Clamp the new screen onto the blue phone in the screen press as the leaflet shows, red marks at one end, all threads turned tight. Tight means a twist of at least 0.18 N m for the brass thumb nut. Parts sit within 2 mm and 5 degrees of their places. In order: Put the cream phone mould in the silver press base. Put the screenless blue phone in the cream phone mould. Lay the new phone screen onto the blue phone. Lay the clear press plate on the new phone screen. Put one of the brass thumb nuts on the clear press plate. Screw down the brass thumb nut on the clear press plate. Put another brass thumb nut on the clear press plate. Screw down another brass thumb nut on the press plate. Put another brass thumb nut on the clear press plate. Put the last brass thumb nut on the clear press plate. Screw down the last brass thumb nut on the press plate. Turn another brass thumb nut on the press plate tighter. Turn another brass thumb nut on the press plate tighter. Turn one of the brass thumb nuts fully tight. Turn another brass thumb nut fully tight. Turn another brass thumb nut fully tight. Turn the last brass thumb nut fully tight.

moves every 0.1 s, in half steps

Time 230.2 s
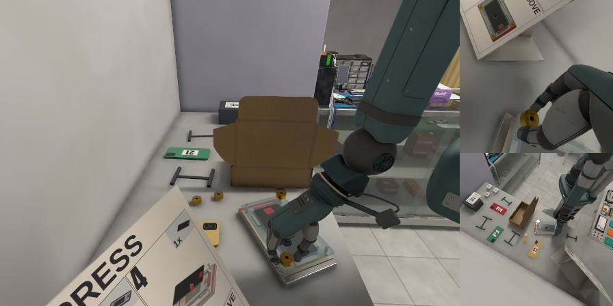C528 R527596334500600500401500485014t515527624i516567625m506544570e578459346

Rt490501500i510499500
Rt486505500i513495500
Rt487507500i512493500
Rt495508500i505492500
Rt503510499i498490498
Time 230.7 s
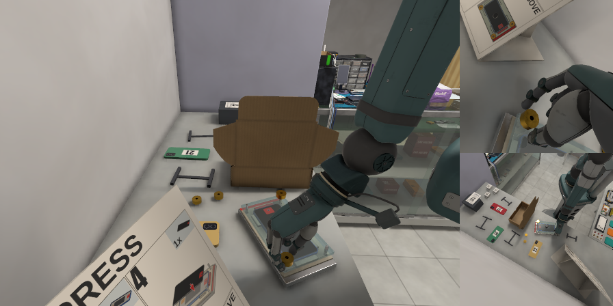C528 R527596334500600500401500485006t500531624i531561625m506544570e578459346

Rt508512499i493488497
Rt510508499
hold
Rt510507499i495491497
Rt510507498i494492496
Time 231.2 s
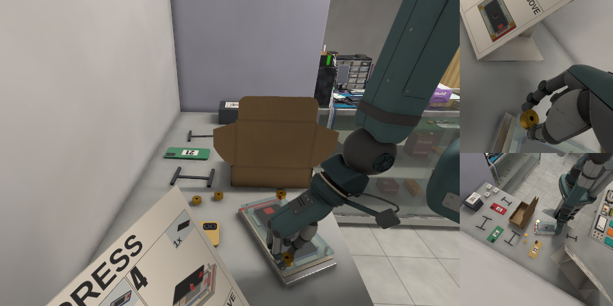C528 R527596334500600500401500485002t504534624i528559625m506544570e578459346

Rt511507498i493491496
Rt512508497i494491496
Rt512509497i494490496
Ri495489496
Rt510512496i496488496
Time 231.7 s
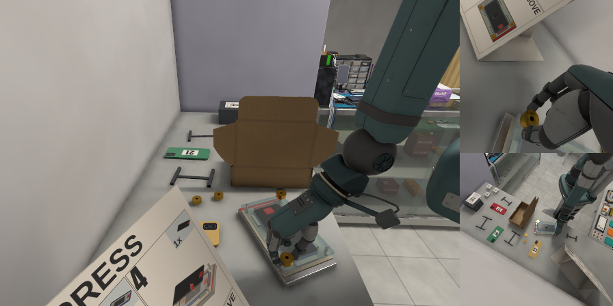C528 R527596334500600500401500485008t510530624i520563626m506544570e578459346

Rt504500500i497500500
Rt502497500i498502500
Rt501496500i499504500
Rt498497499i502502499
Rt493499499i508500499
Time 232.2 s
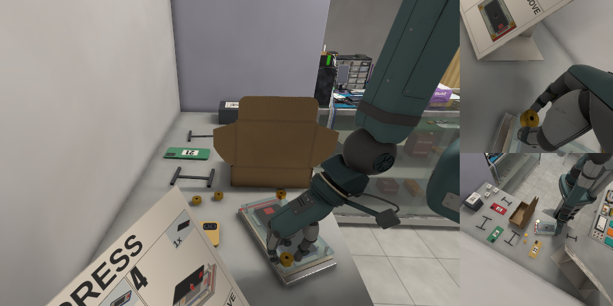C528 R527596334500600500401500485015t515526624i516567625m506544570e578459346

Rt487503500i512497500
Rt486507500i513494500
Rt491508500i508493500
Rt500510500i501491499
Rt507511499i495489497
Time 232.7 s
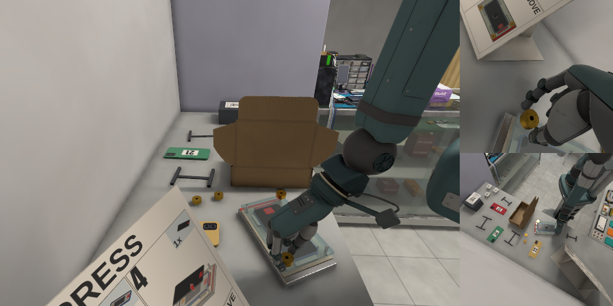C528 R527596334500600500401500485003t500533624i530560625m506544570e578459346

Rt509511499i493488497
Rt510507499i495491497
Ri495491497
Rt511506498i495491496
Rt511507498i494492496
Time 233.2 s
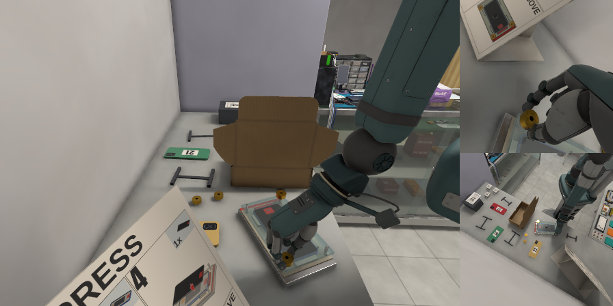C528 R527596334500600500401500485003t504534624i527560625m506544570e578459346

Rt512508497i494491496
Rt512509497i494491496
Rt512510497i494490496
Ri495489496
Rt509512496
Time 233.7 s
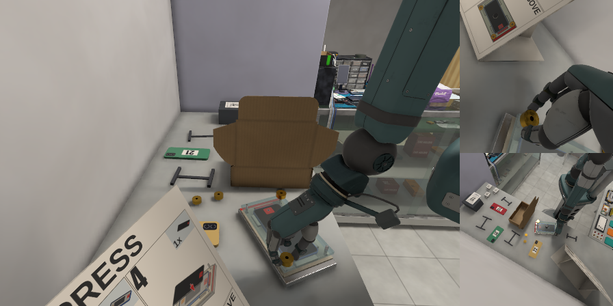C528 R527596334500600500401500485009t512530624i518564625m506544570e578459346

Rt503498500i497501500
Rt502496500i499504500
Rt499496500i500504500
Rt494498500i505502500
Rt489501500i511498500
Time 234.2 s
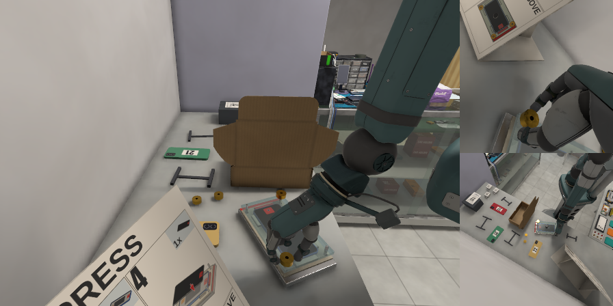C528 R527596334500600500401500485015t515526624i516568625m506544570e578459346

Rt486505500i514494500
Rt489508500i510492500
Rt496509499i503492499
Rt505511499i497490498
Rt510512498i494488496
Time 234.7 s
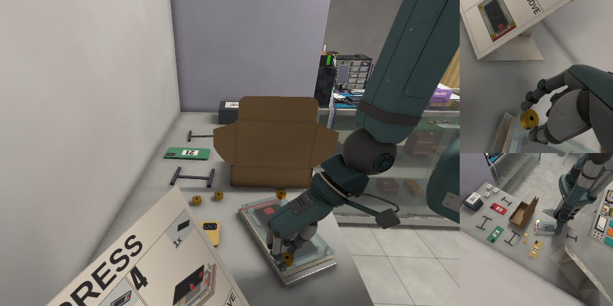C528 R527596334500600500401500485001t501535624i530559625m506544570e578459346

Rt510507499i494490497
Rt510506499
Ri494491497
Rt510507498i494491496
Rt511508498i494491496
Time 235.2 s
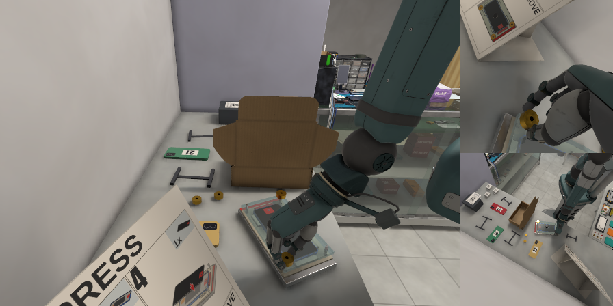C528 R527596334500600500401500485004t504533624i526560626m506544570e578459346

Rt512508497i494491496
Rt512509497i494490496
Rt512511497i495489496
Ri497488496
Rt504500500i497500500
